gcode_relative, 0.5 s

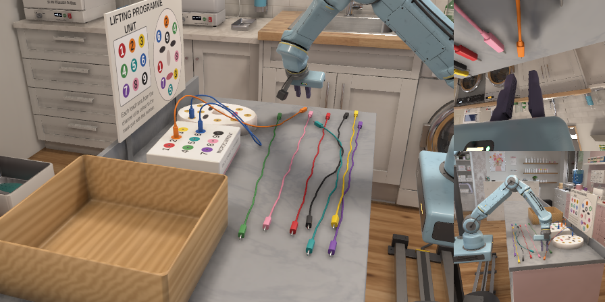R 536 -269 66, -7 -50 -87, 99 -14 0, 20. Base. Camera 341 1142 554, 26 -86 -44, -96 -29 0

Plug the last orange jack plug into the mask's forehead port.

G91 G1 X1.3 Y-1.2 Z-17.3 A-3.8 B0.1 C-10.5 S19.9
